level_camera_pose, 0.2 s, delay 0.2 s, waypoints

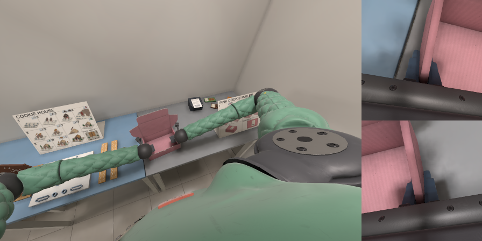R -39 806 492, -21 86 46, 90 -1 43, 10. L -245 807 388, -21 87 44, 91 0 42, 10. Base. Head -29 50. Camera 827, 0 77 64, 100 0 0
R490701373479586546590499543010 L439702347479587544591500542010 B500500500 E500500

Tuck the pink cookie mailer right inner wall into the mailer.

R493701383475584549590501543007 L441702357477584549591500542007
